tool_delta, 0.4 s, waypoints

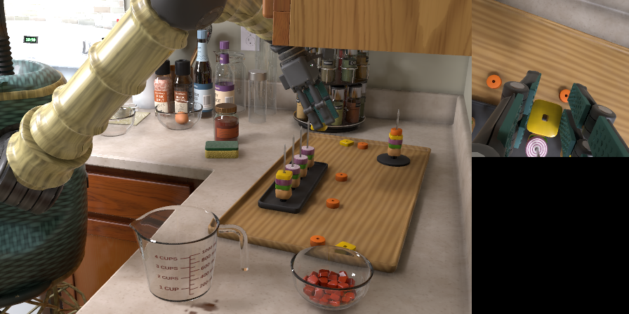R 202 372 1243, 47 86 -19, -36 0 -93, 32. Base. Camera 1490, 0 36 93, 100 0 0

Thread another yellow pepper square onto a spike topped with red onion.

R450512483500500500498 B500500500
